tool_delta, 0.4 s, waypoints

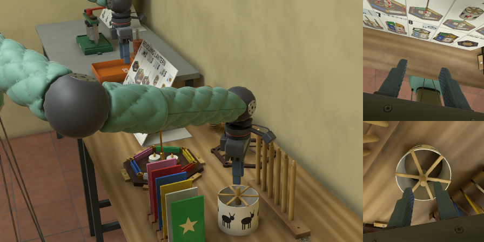R 117 765 1262, 0 100 0, -28 0 -96, 32. L -235 647 1923, 0 100 0, 33 0 -94, 50. Base. Camera 920, -2 43 90, 100 4 0

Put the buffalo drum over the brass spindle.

R499500544500500499500 L500500500500500500500
